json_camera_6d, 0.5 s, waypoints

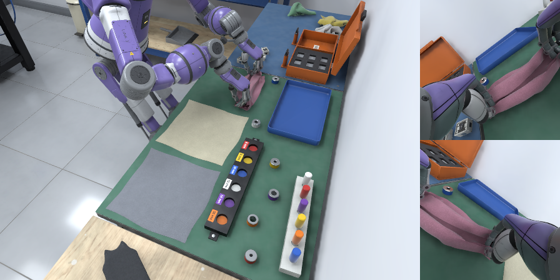R 109 -155 1116, 1 69 73, 92 27 -28, 1, tips 16 41 122, 21 57 124, 4 58 124, -12 56 122. L 175 -293 1245, 2 69 73, -92 -27 28, 0, tips 16 -41 122, 21 -56 124, 4 -56 124, -13 -54 122. Base. Camera 731, 0 -68 -73
{"right": {"position": [0.109, -0.155, 1.116], "rotation": [0.390, -0.672, 0.629, 0.921, 0.274, -0.279], "gripper": 0.001, "thumb": [0.016, 0.041, 0.122], "index": [0.021, 0.057, 0.124], "middle": [0.004, 0.058, 0.124], "ring": [-0.012, 0.056, 0.122]}, "left": {"position": [0.175, -0.293, 1.245], "rotation": [-0.394, 0.673, -0.625, -0.919, -0.275, 0.284], "gripper": 0.000, "thumb": [0.016, -0.041, 0.122], "index": [0.021, -0.056, 0.124], "middle": [0.004, -0.056, 0.124], "ring": [-0.013, -0.054, 0.122]}, "base": [0.000, 0.000, 0.000]}

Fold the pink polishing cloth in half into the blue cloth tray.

{"right": {"position": [0.109, -0.169, 1.100], "rotation": [0.391, -0.673, 0.628, 0.920, 0.265, -0.289], "gripper": 0.000, "thumb": [0.016, 0.046, 0.121], "index": [0.021, 0.054, 0.123], "middle": [0.004, 0.057, 0.124], "ring": [-0.012, 0.055, 0.122]}, "left": {"position": [0.178, -0.306, 1.229], "rotation": [-0.395, 0.675, -0.623, -0.918, -0.270, 0.290], "gripper": 0.000, "thumb": [0.016, -0.046, 0.121], "index": [0.021, -0.052, 0.123], "middle": [0.004, -0.055, 0.124], "ring": [-0.013, -0.053, 0.122]}, "base": [0.000, 0.000, 0.000]}
